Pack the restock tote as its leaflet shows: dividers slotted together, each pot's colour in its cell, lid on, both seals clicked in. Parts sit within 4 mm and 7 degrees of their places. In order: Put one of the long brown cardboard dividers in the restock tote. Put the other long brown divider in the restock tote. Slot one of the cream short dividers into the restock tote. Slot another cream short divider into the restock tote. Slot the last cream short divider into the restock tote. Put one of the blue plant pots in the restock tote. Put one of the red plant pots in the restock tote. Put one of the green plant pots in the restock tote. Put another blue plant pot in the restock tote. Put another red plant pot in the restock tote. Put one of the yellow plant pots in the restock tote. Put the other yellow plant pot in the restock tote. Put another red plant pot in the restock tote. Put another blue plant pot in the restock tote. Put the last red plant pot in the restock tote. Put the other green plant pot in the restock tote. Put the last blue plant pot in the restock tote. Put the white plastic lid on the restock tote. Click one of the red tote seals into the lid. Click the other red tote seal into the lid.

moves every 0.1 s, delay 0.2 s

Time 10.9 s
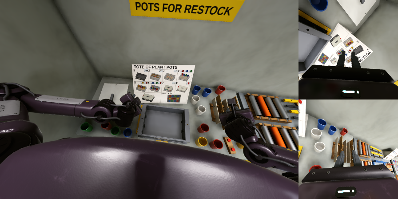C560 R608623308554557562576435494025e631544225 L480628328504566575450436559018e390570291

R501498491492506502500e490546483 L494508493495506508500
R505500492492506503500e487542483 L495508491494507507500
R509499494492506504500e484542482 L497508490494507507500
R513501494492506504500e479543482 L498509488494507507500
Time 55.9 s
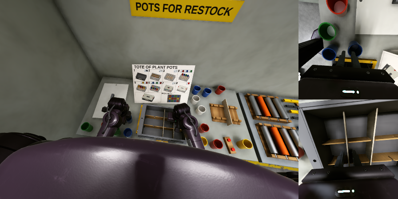C560 R543678307501600500401501514025e559621218 L463665309500600500514500599018e435618223

R520468504
R527469505500504500500
R527479504500513500500
R525488504500522500500
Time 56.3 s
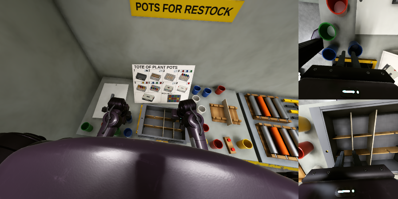C559 R549667308500600500401500515025e556622218 L463665309500600500514500599018e435618223

R523492504500529500500
R523493504500533500500
R525494504501535500500
R528496504500535500500
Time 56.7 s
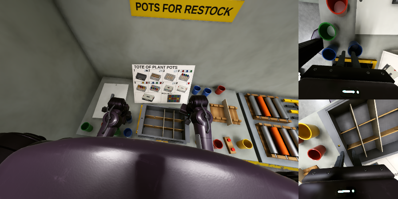C560 R561662310500600500416500555025e555622221 L463665309500600500514500599018e435618223

R531497505500534500500
R533498506500534500500
R535499506500534499500
R537499507500534499500
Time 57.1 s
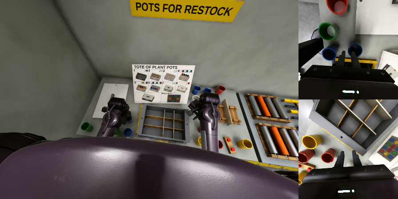C560 R572660313499600500450499586025e557622224 L463665309500600500514499599018e435618223

R538499507500534500500
R538499506500534500500
R538499506500533499500
R538499507500534499500
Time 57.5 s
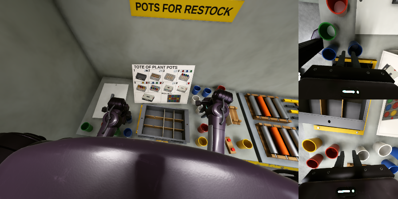C560 R588660316499600500501500600025e561622231 L463665308500600500514500599018e435618223

R538499507500534500500
R538499507500534500500
R538499507500534499500
R538499507500534499500
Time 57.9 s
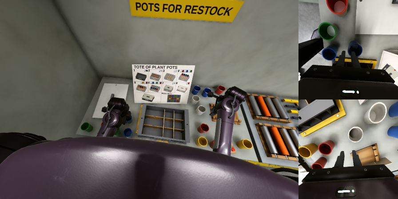C560 R605660319499600500550501586025e567621239 L463665308500600500514499599018e435618222

R538499506501534500500
R537499506501533500500
R537499507500533499500
R537499507500534499500
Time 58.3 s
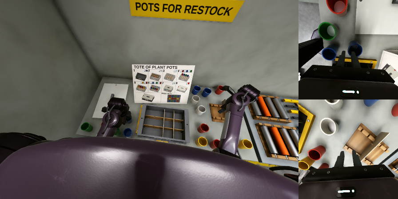C560 R623660322499600501587500549025e574618248 L463665308500600500514500599018e435618222

R536499506500533500500
R530498505500527500500
R520498504500519499500
R511498501500511499500
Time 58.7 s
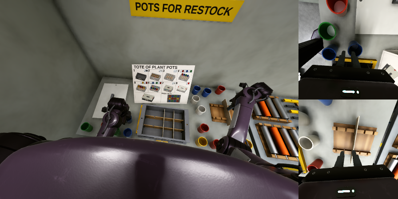C560 R639661326499600500600501501025e581613258 L462665308500600500514500599018e435618222

hold
R499499499500501500500
hold
hold
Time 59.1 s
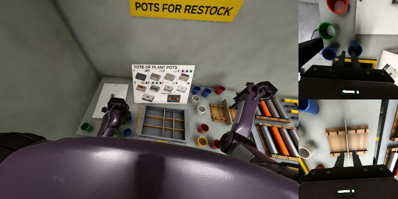C560 R643660326500600500599500487025e584609262 L462665308500600500514499599018e434618222

hold
hold
R498498499
hold
R498498499
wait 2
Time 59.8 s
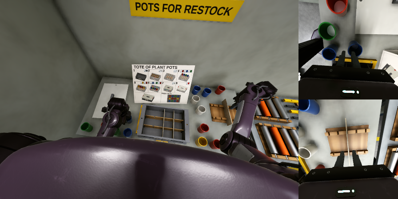C560 R643660327500600500599500487025e584609262 L462665308500600500514500599018e435618222

R499507499
R499518499e495498508
R499531499e491497512
R499538499500500499475e491497512
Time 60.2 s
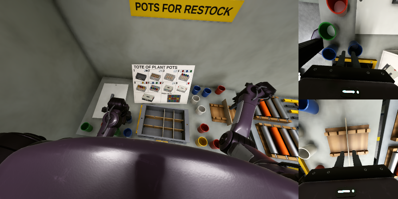C560 R643663327500600500599500487025e584609262 L462665308500600500514500599018e435618222

R498528498
R498512499
hold
hold
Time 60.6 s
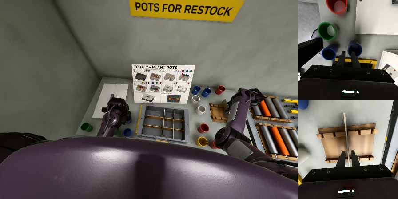C560 R643676326500600500599500486011e581609266 L462665308500600500514500599018e434618222

hold
hold
R499499499
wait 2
R498490499
R496480498
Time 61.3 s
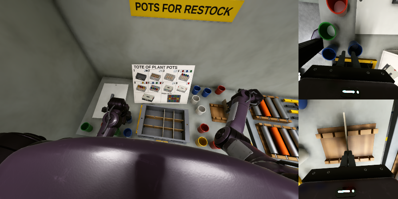C560 R643676326500600500599500486002e580609266 L462665308500600500514500599018e435618222

R487469497
R476462496500499500500
R468468496500494501500
R466479495500487501500
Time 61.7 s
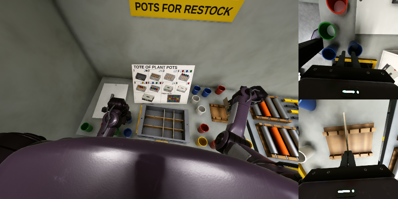C560 R639667326501600500599499487002e580611262 L462665308500600500514500599018e434618222

R468487496500477500500
R469491496500468500500
R466494496499465501500
R462495495500465501500
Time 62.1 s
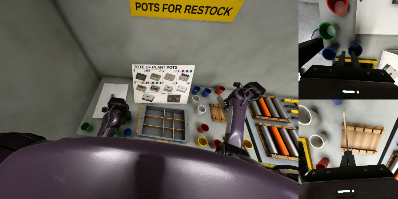C560 R626658324501600501599499513002e580615253 L463665308500600500514500599018e435618222

R457496494500465500500e488508482
R452498494500466500500e488507481
R450499493500466500500
R448499493500465500500
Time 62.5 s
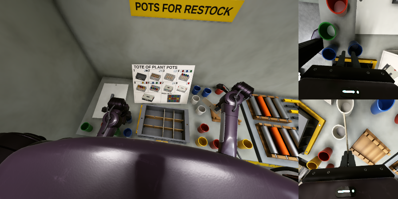C560 R608656322500600500578500562002e574619244 L463665308500600500514500599018e435618222

R448499494500465500500
R448499494500466501500
R448500493500466501500
R448500493500466500500
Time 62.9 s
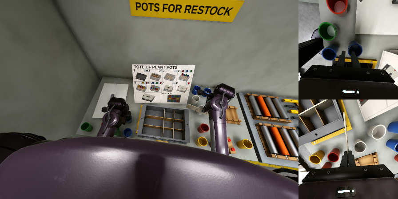C560 R586656320501600500535500594002e568621236 L463665308500600500514500599018e435618222

R449499493500466500500e493501491
R449499493500465501500e494500494
R449500494500465501500e492500496
R448500494500465500500
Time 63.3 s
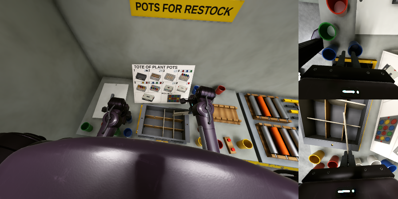C560 R563656317500600500483500599002e564622230 L463665308500600500514500599018e435618223

R448499493500466500500
R448499493500466501500
R449499494500466501500
R449499494500466500500
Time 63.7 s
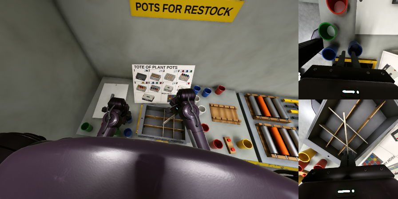C560 R540656315501600500435500576002e561622229 L463665308500600500514500599018e435618222

R450500493500466500500
R453500494500468501500
R464499495500476501500
R477499496500485501500
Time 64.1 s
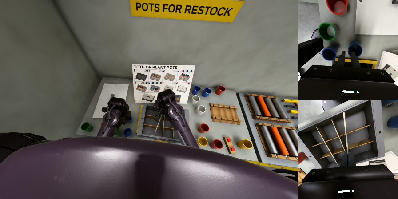C560 R518656312501600500406501533002e556622232 L463665308500600500514500599018e435618223

R490500498500493501500
R498499499
R501499499501500500500
hold
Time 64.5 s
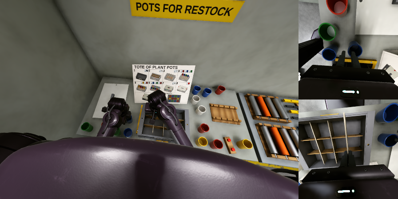C560 R509656311500600500401500513002e552622234 L463665308500600500514500599018e435618222

R501500499500500500500
hold
R501499499501500500500 L500500499
R501499498505501499500 L500504499
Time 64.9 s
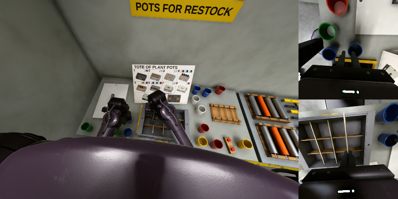C560 R509656311500600500401500513002e552622234 L463665308500600500514500599018e435618223

R501500497508501499500 L501508499499499501500
R501505497 L501514499
R501510498502500500500 L500518500500500500482
R500509497 L500515500
